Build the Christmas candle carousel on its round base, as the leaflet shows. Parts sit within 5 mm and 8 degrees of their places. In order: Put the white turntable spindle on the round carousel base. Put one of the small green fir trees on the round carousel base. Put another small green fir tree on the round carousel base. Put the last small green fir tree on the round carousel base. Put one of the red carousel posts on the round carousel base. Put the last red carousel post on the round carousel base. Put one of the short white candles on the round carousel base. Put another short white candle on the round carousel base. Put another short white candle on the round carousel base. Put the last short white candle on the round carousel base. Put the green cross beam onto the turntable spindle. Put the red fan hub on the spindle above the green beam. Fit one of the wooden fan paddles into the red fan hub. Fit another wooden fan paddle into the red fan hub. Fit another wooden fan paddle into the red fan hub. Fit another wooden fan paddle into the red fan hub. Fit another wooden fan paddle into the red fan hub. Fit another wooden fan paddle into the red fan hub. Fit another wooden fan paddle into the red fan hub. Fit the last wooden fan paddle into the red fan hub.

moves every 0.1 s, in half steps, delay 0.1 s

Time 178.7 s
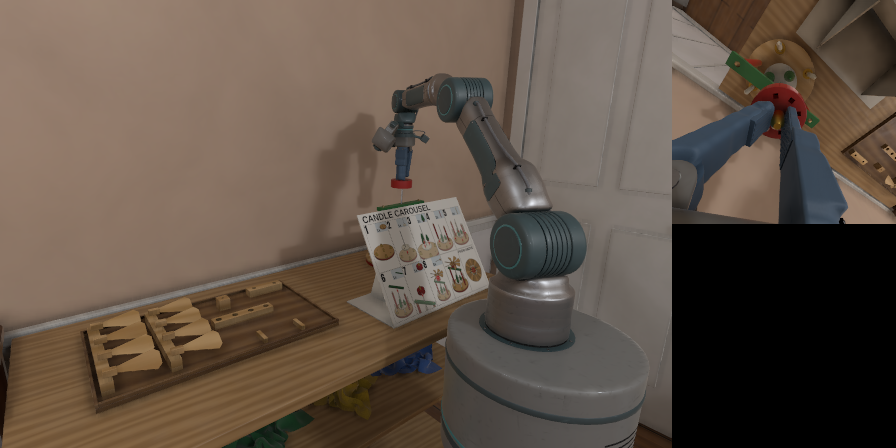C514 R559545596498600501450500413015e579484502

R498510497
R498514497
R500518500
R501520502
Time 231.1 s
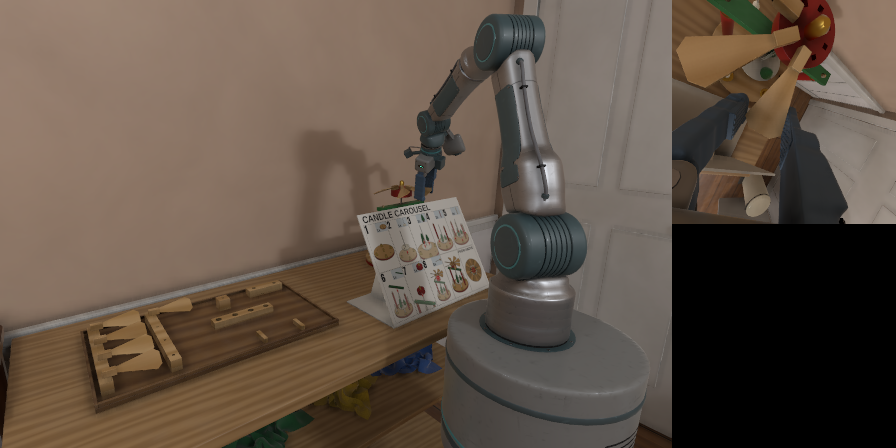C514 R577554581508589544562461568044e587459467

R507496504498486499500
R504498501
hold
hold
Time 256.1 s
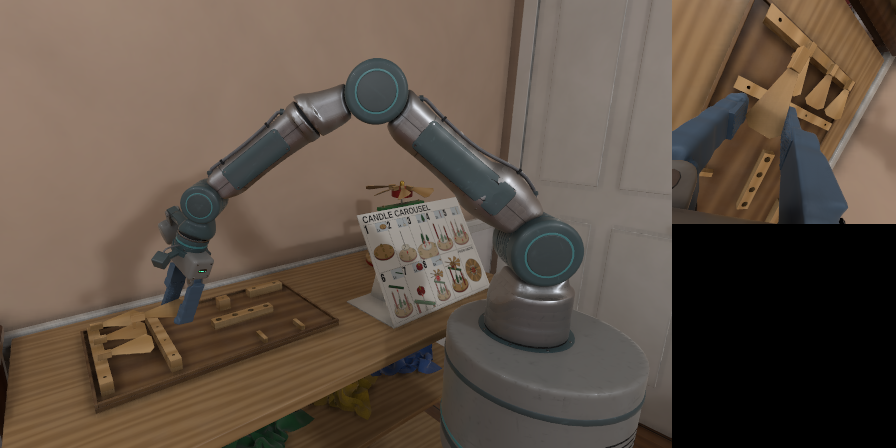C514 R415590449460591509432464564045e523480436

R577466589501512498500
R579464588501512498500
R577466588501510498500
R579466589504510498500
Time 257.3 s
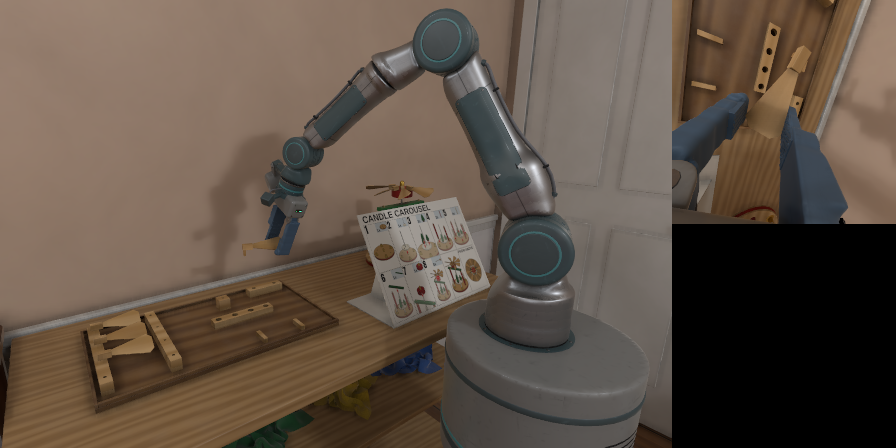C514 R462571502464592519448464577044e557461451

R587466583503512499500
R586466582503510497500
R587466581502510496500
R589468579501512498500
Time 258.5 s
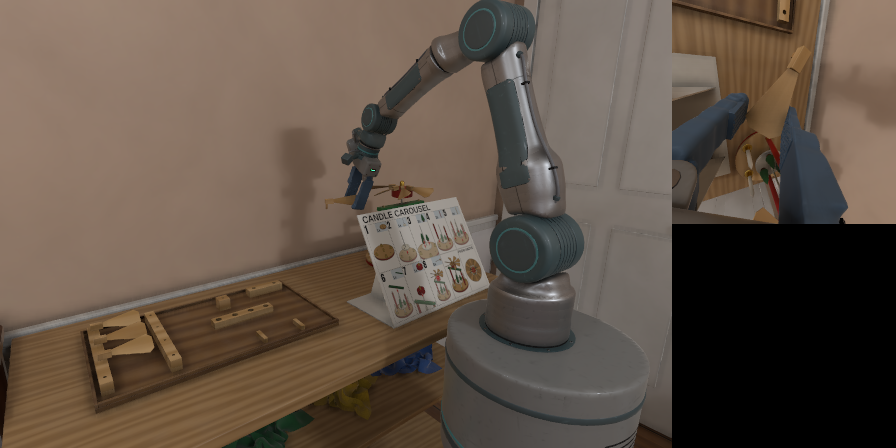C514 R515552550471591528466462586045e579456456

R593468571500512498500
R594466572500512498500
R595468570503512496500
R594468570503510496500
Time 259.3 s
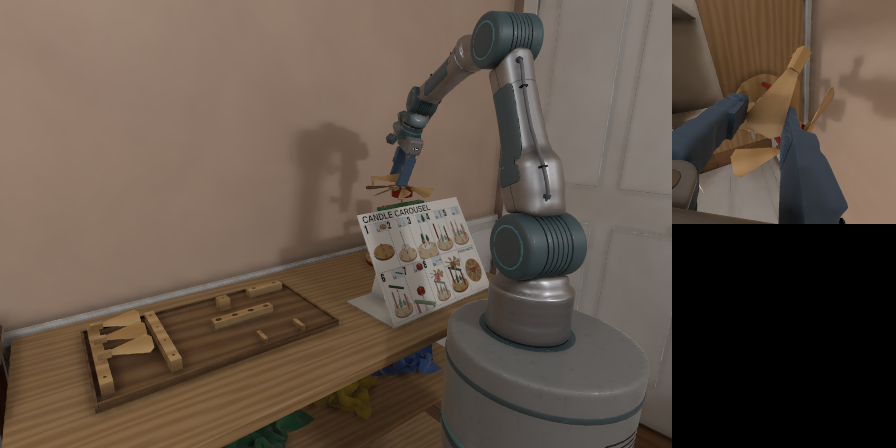C514 R553540578477591533478462590045e587459468

R596468564502510498500
R595470564502510498500
R592488563502510498500
R585516555502510498500
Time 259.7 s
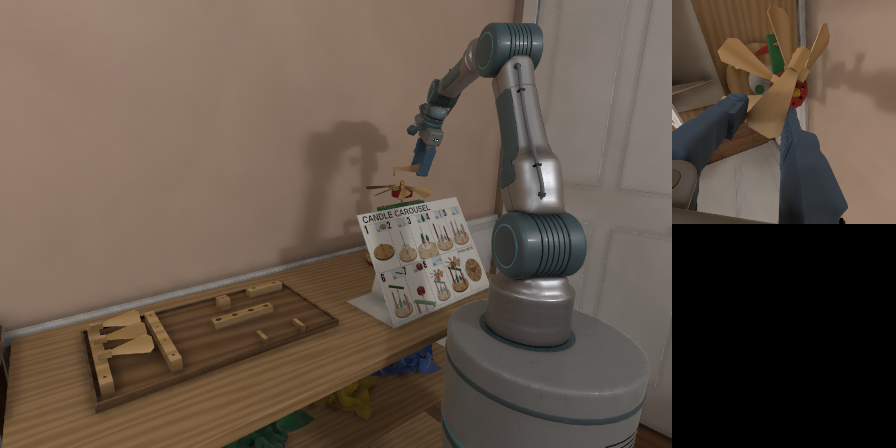C514 R573534592480592535484462591044e592463477

R562542540502508498500
R530556517
R506546502
R498524494
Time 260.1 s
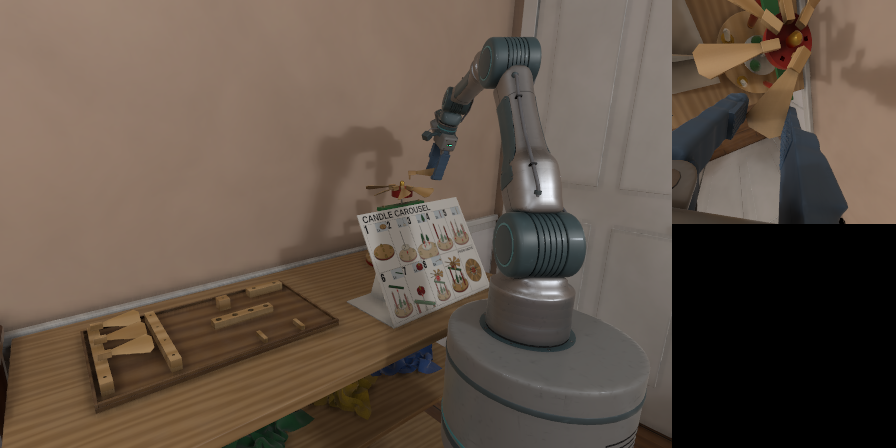C514 R583543599482591536488462591045e594466482

hold
hold
hold
hold
hold
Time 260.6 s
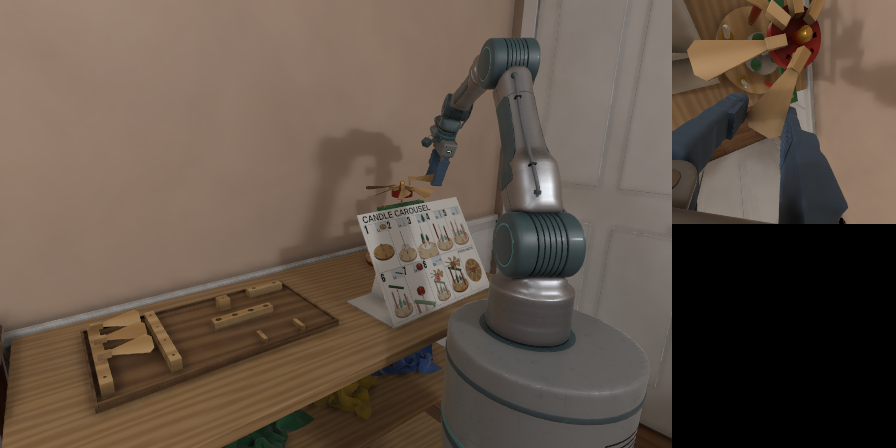C514 R583545599482591536487461591045e594466482

R498496496
R496498494
hold
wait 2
R500500498502498500500
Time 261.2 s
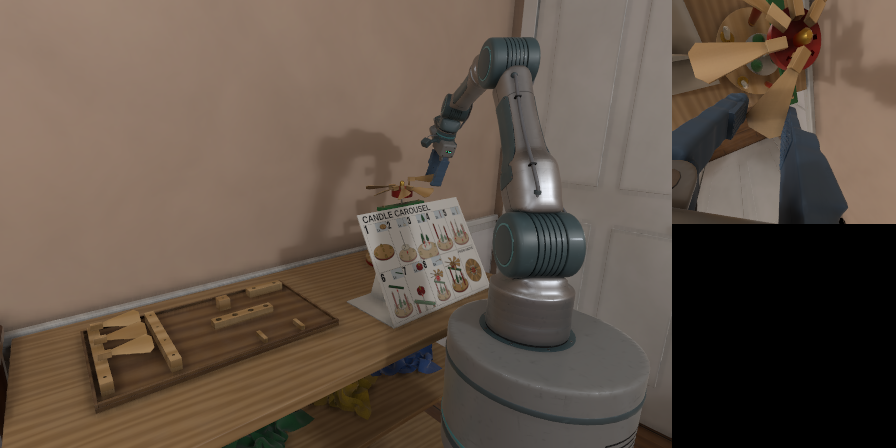C514 R583545598482591536487461591045e594466482

R500502498502496498500
R500504498502496496500
R500504498
R500502498500498498500
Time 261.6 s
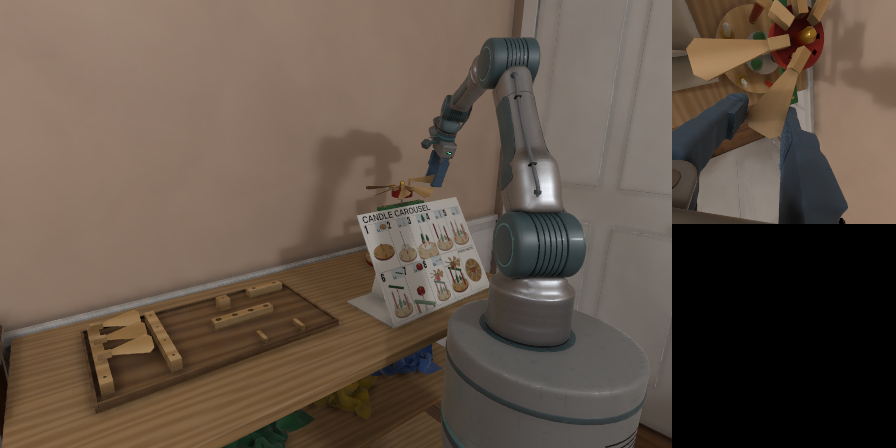C514 R583546599483591537485461591045e594466482

R500498498
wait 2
R500498498
hold
R500502500
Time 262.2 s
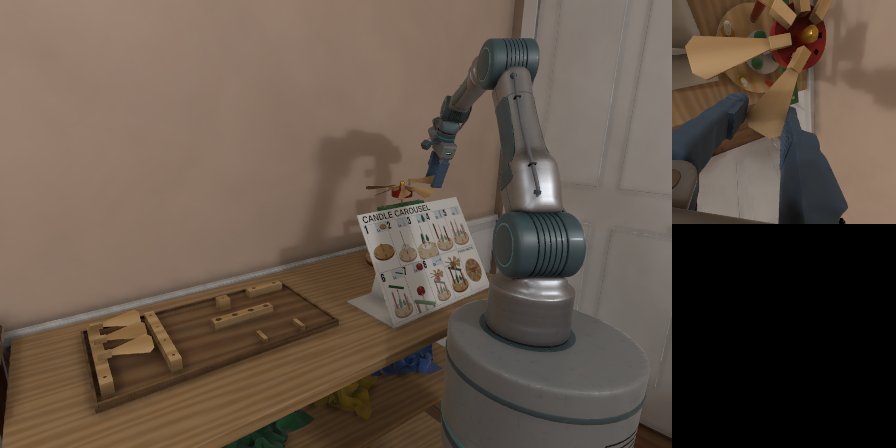C514 R583546599483592536484461591045e594466483

R500502498
R500504498
R500506498
R500510498
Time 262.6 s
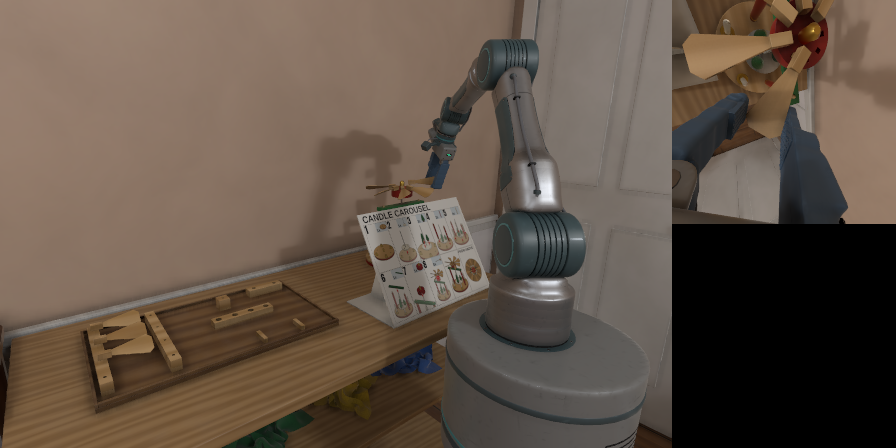C514 R583547599483592536484461591045e594467483

R500510498
R500510498
R500510496
hold
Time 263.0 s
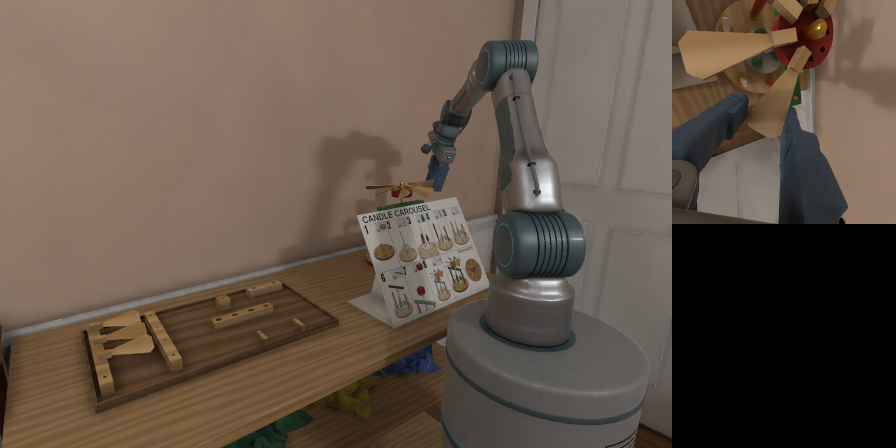C514 R583550600483591537484461591045e594467484

hold
R500496498502500498500
hold
hold
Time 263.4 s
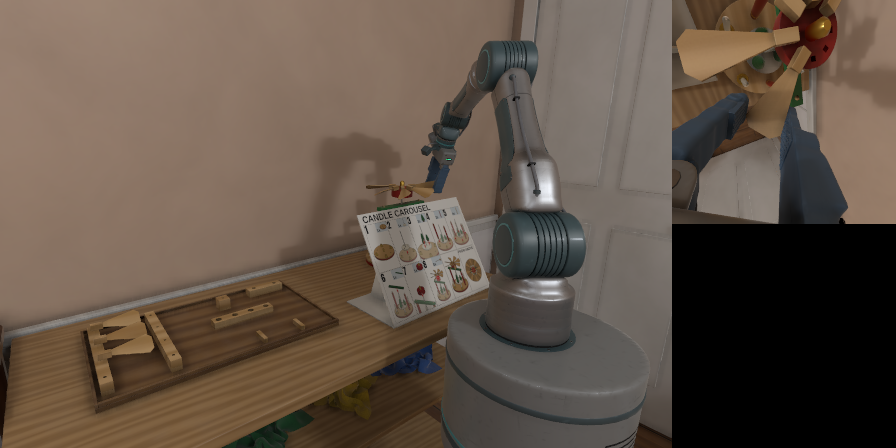C514 R583551600483591537484460590044e594467484

hold
R500500486500514502500
R501502474500530504500
R500500462502544504500
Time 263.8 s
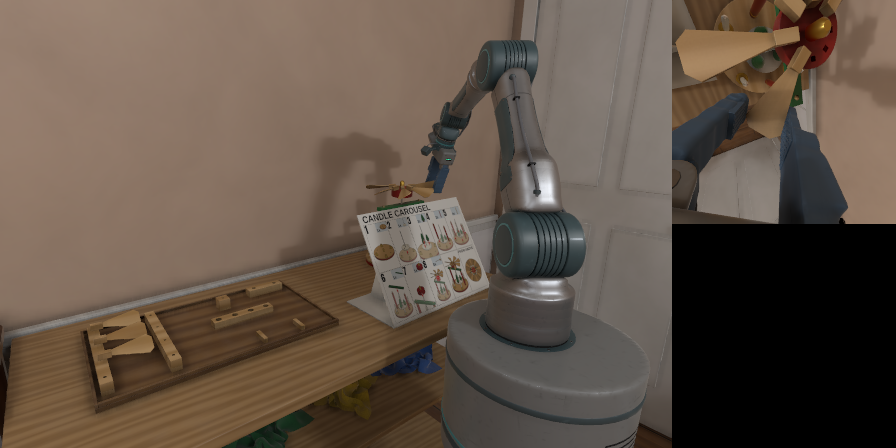C514 R584551599484591538490460591045e594466481

R497498458502550500500
R493498456500552500500
R489498457500550500500
R488498460500548500500
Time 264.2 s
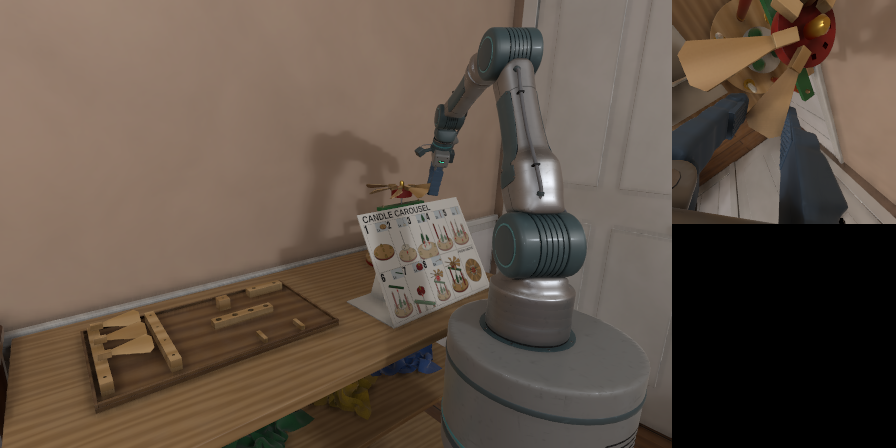C514 R583552591497591542522459589044e591461473

R486498462500548500500
R481498465500546500500
R479498468500544500500
R482498473500538500500
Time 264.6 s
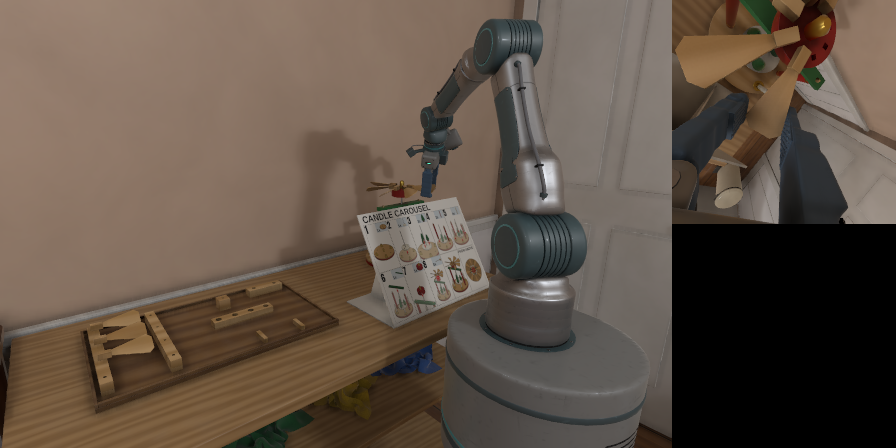C514 R580552584511590542549459577044e587460469

R486498480499530501500
R494498492499508502500
R503496502498490499500
R506496505498486499500
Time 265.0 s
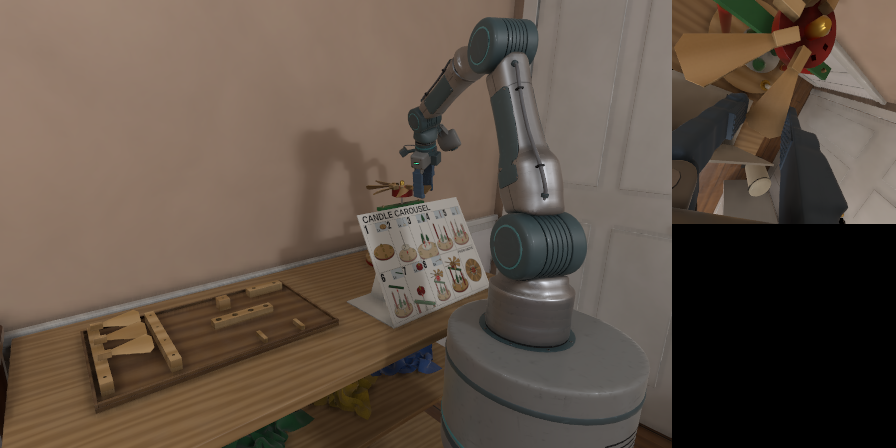C514 R578552581516590539559459570044e586460469

hold
hold
hold
R500498497500500500510
R500498497500500500508
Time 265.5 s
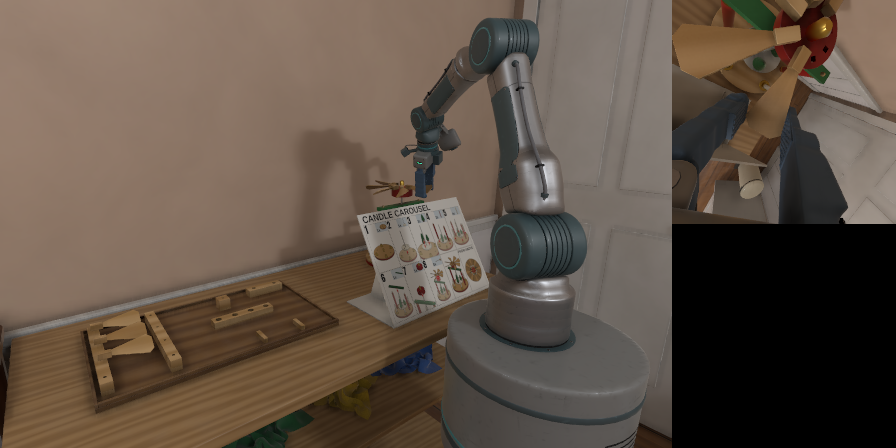C514 R578552582515591539556459572044e586460470

hold
hold
R500492497
R501472499
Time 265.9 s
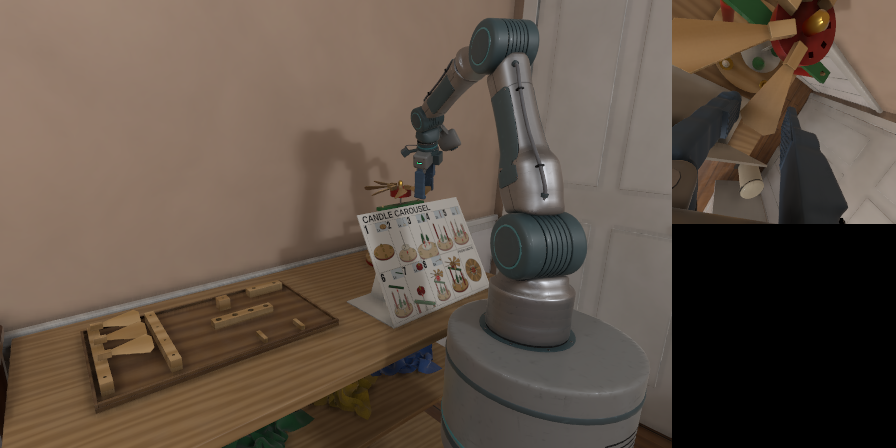C514 R578552582515591539556460572053e586460470

R499450499500498500500
R479436487499496501500
R453440474496492502500
R425470458493486502500
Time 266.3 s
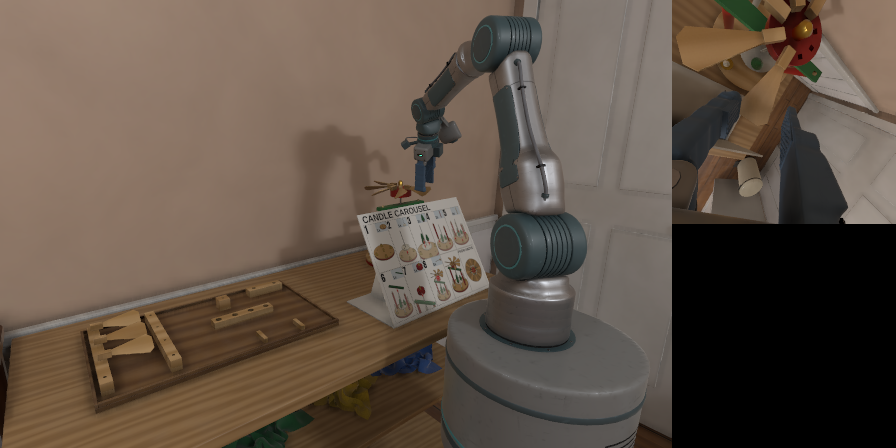C514 R576542581513591539555460574053e586458466

R405506448489482503500
R396528442487480504500
R395530441487480504500
R395530439490480503500
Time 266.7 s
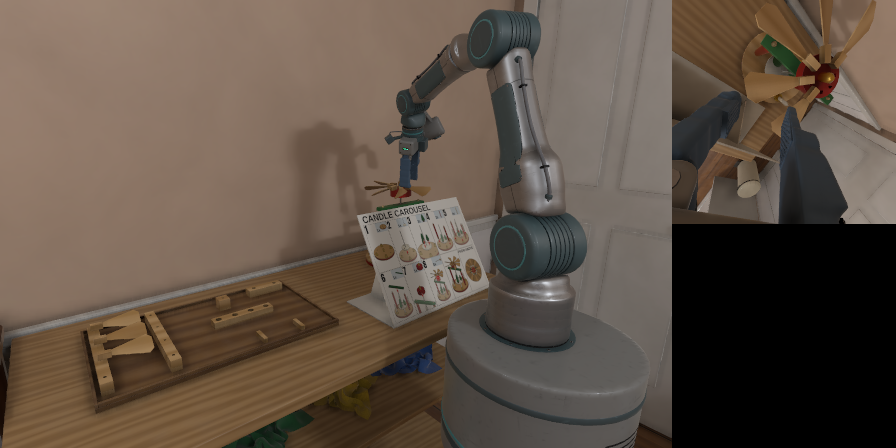C514 R557544571508594534546467583053e581458463

R396532438490480503500
R396532438490478502500
R399532438488478503500
R400530437490478503500
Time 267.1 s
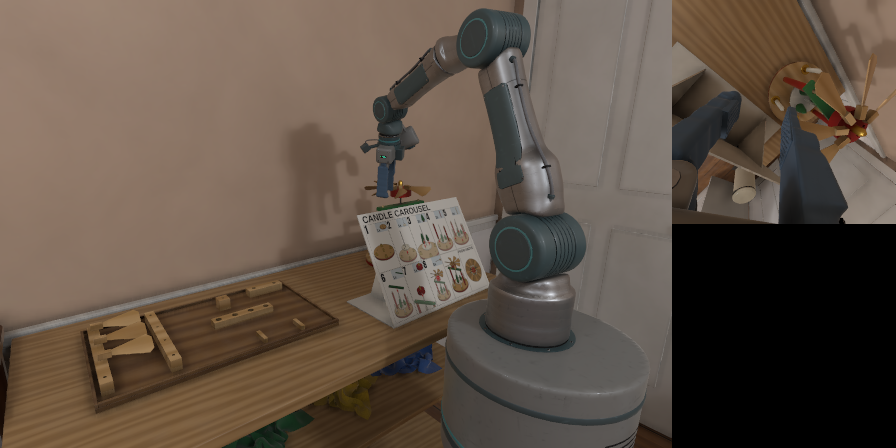C514 R536550560503596528533473590053e576458462

R400530436490480503500
R400532435492478501500
R401532436492478501500
R401530435494478502500
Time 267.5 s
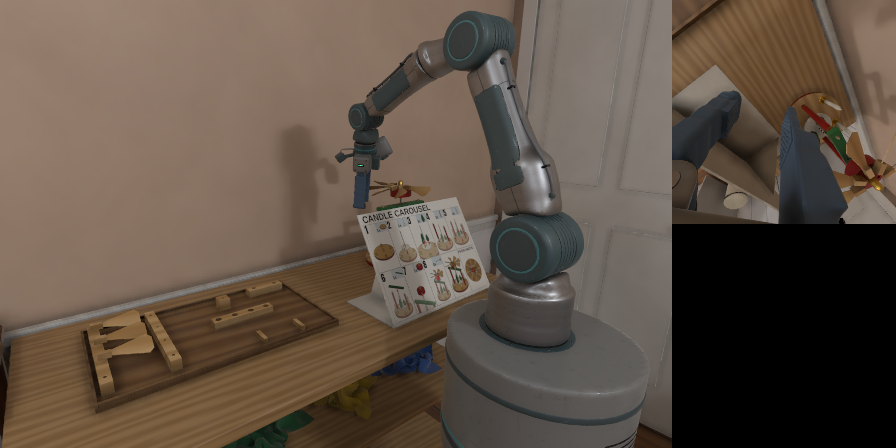C514 R516557547498598522520479596053e568460462

R403530433494478502500
R404530434494478501500
R404532435494478501500
R406532433496478503500
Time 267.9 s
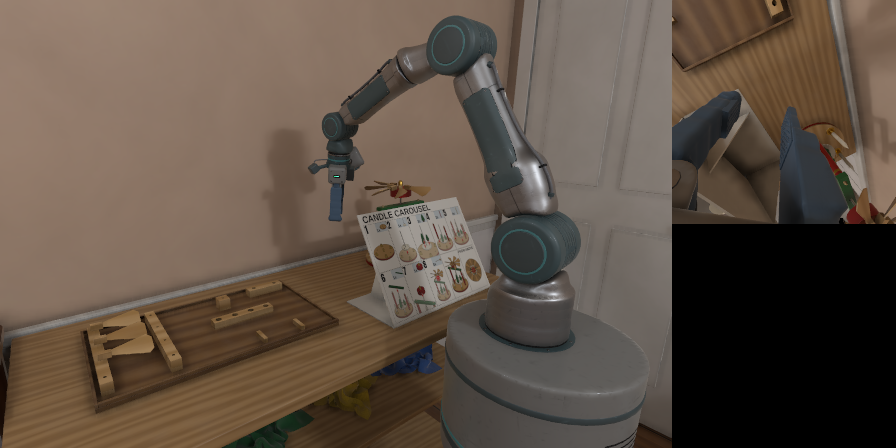C514 R496564535496598517505483598053e559463462

R407532431496478502500
R408530431498478502500
R407530432498478502500
R408530430498478504500
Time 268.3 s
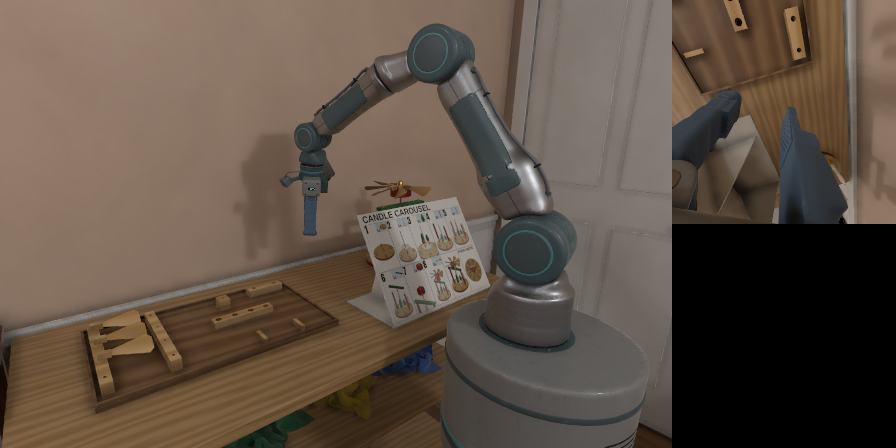C514 R477571521493599515490484598053e549467460

R409530428500478504500
R411532429500478504500
R412532427501476506500
R412530428501476506500
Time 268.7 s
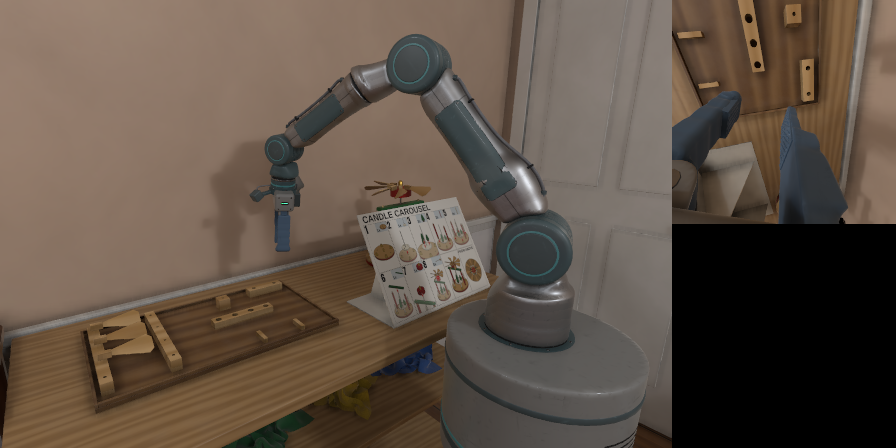C514 R458577507490599513475484596053e538472457

R413530426501478506500
R412530428501478506500
R414532427502476507500
R415530425502476507500
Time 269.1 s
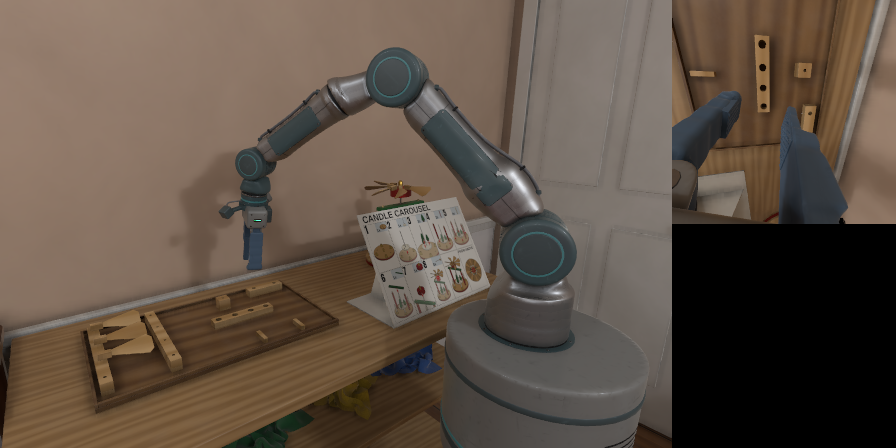C514 R440584493484598512461482590053e528479453

R415530423503476510500
R415530423503476510500
R417532421504476511500
R416532421504476511500
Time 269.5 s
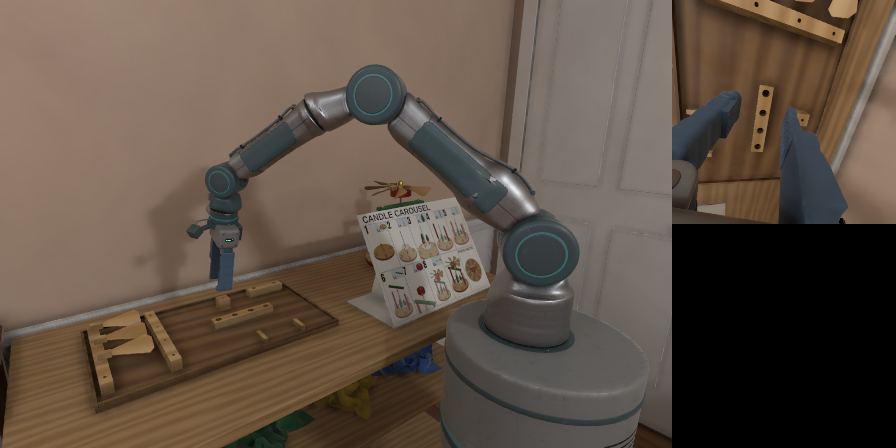C514 R422591477478597511447478582053e518488447

R418530420503476511500
R417530420502476513500
R418530420503476514500
R422530423503476514500
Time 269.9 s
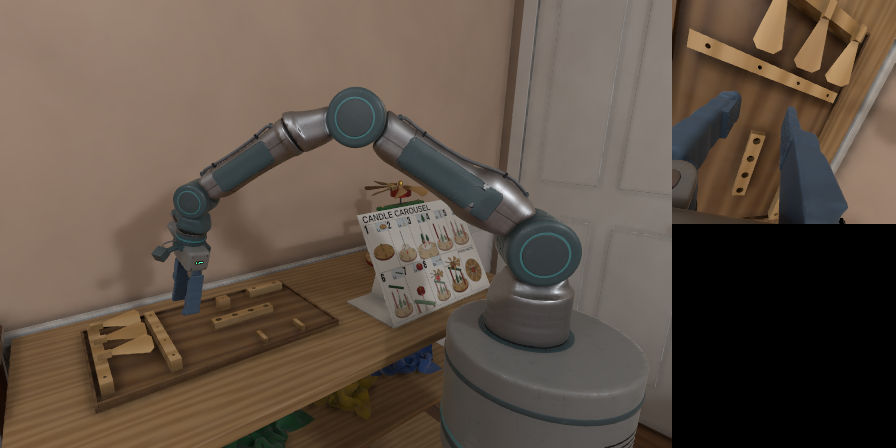C514 R404598461469595509436472571053e509499440

R427526427503478512500
R443520443501482511500
R461512459501488508500
R482502481
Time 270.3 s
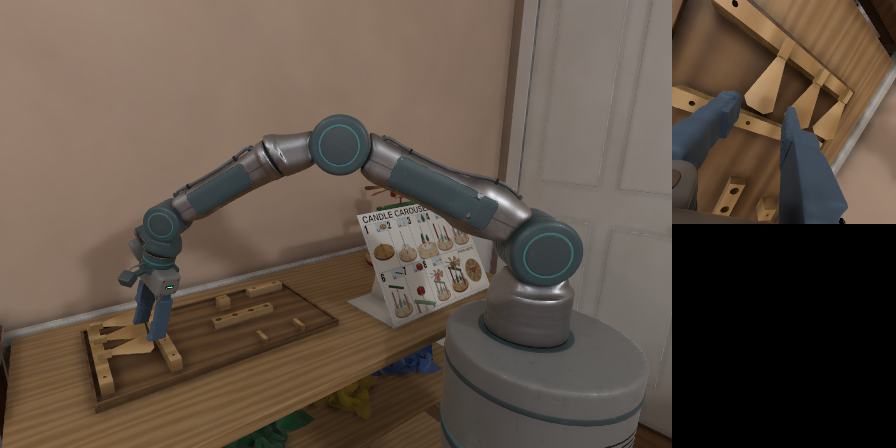C514 R391604448462592507428466561053e503508435

hold
R503496500499498501500
hold
hold
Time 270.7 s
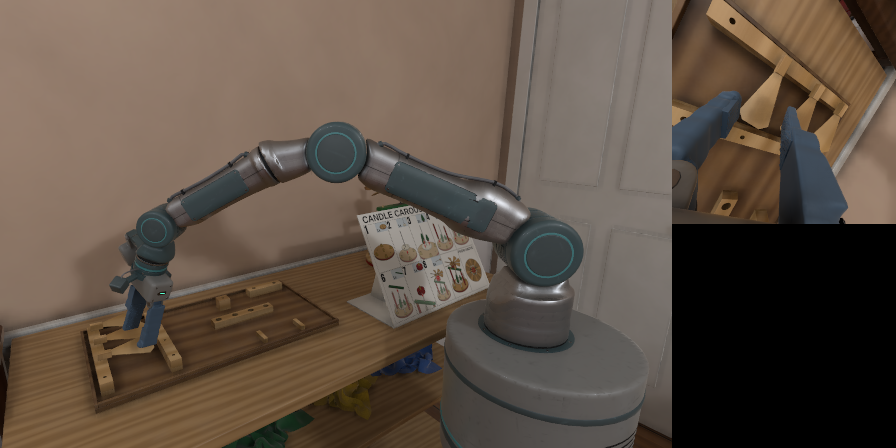C514 R389604446461592505428465560053e503509435

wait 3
R506496503
hold
R506496503
hold
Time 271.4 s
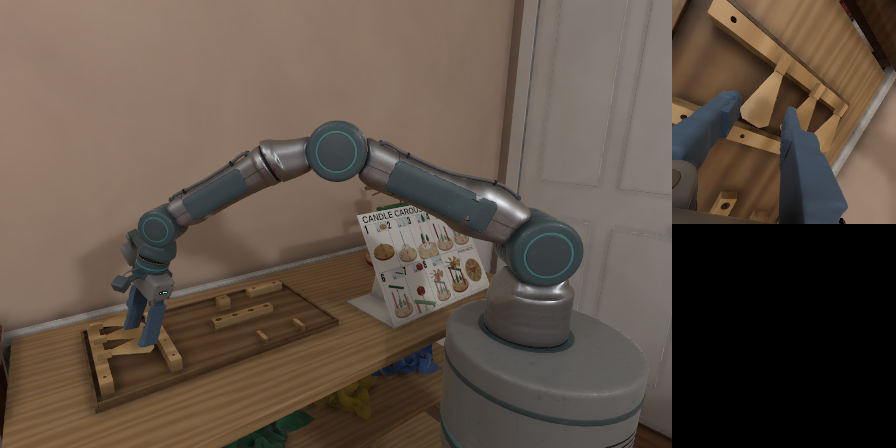C514 R389604446460592505428465560053e503508436

hold
hold
R504518498501502501500
R507538498
R508546497
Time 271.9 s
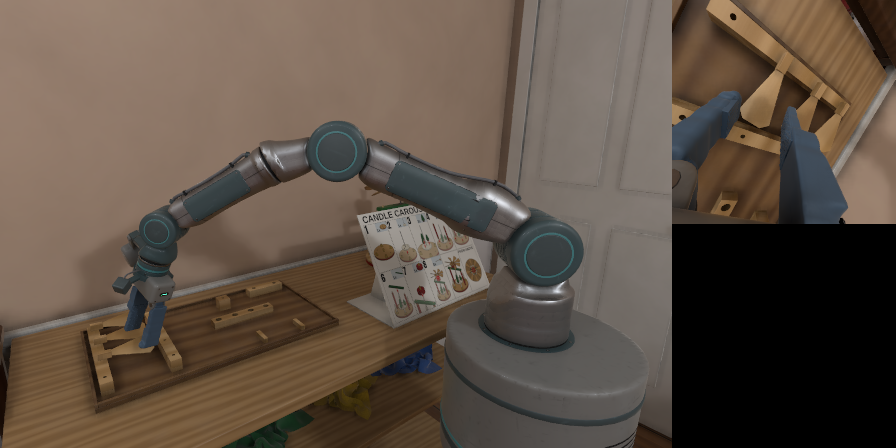C514 R390608446460592506428465560053e502510435

R507530498
R506514500
R504504498
hold
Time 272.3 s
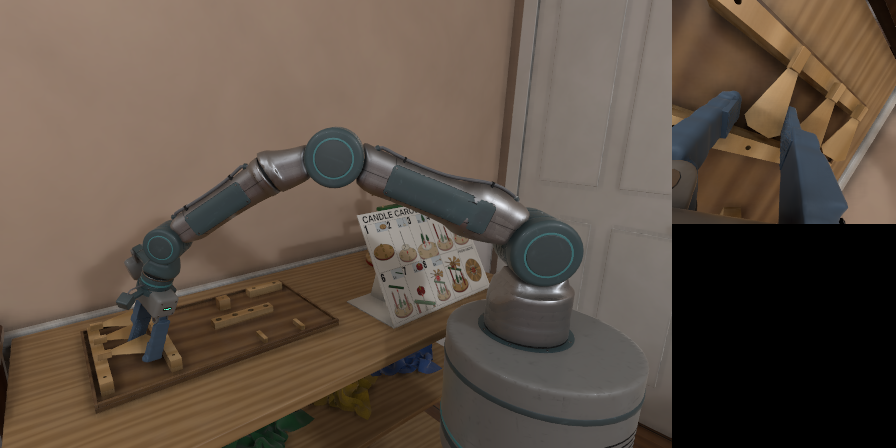C514 R390613446460591506428465560053e501511435

hold
R503496500
R503496500501500499460
R503496500501500499460
R503496500500500500460
hold
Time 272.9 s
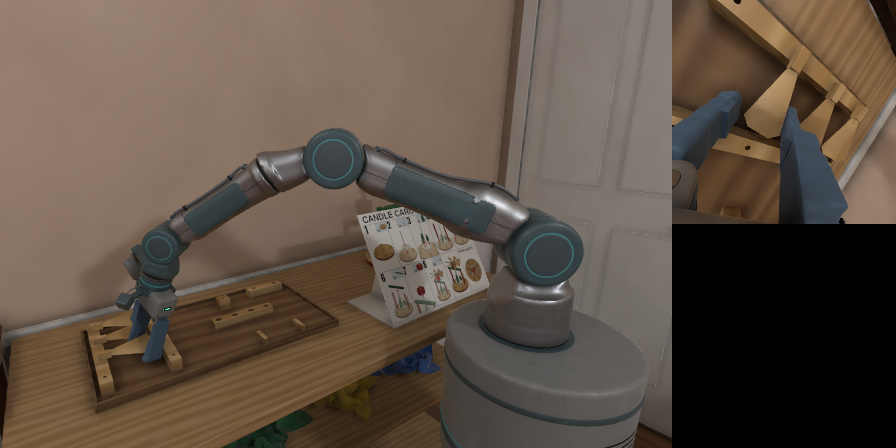C514 R390613446461592507428465560046e501512435

R503496500501500501490
R503496500501500501490
R503482500499500501490
R503456500
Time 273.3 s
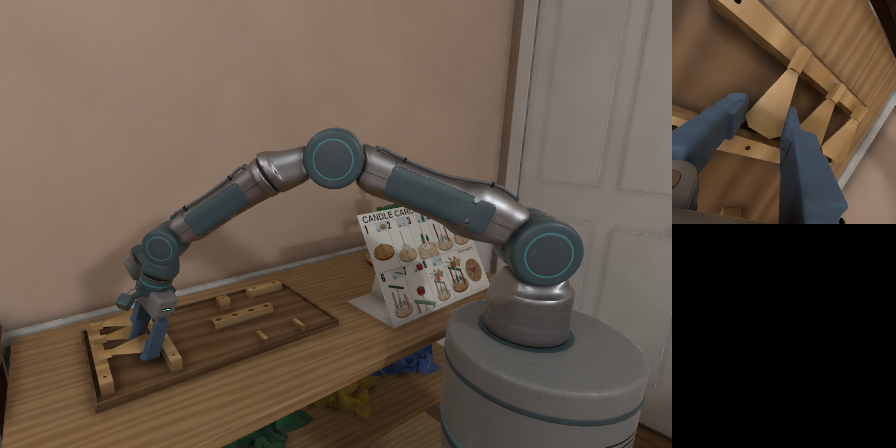C514 R390613446460592507428464560044e501511435

R516434509500502500500
R538430527501506501500
R563440550501508499500
R583452566501508499500
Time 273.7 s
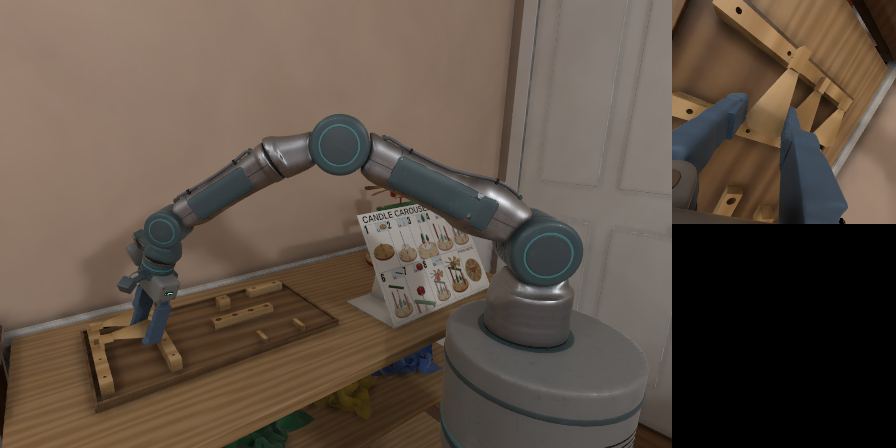C514 R395601450460591508430464562044e508500437

R593460572501510498500
R596462573501510498500
R595460574501512498500
R595462574502512497500
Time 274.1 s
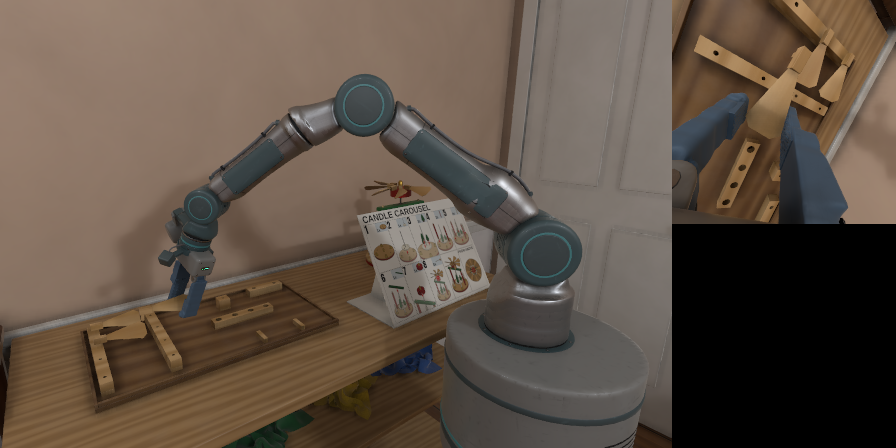C514 R413593464461591511434464566044e520484443

R597462575502512497500
R594462574501510498500
R595462574499510497500
R595462574501510498500
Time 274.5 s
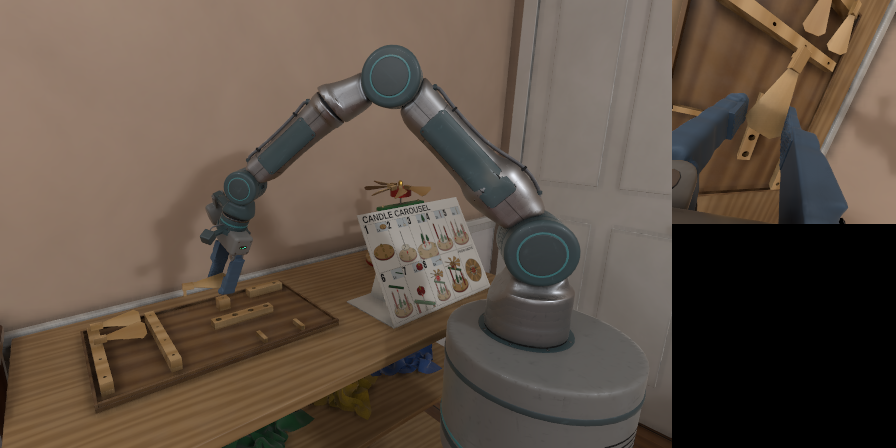C514 R431587479462591514439464570044e533473448

R595462575502512497500
R595462575502512497500
R593462575502510497500
R593462575501510498500
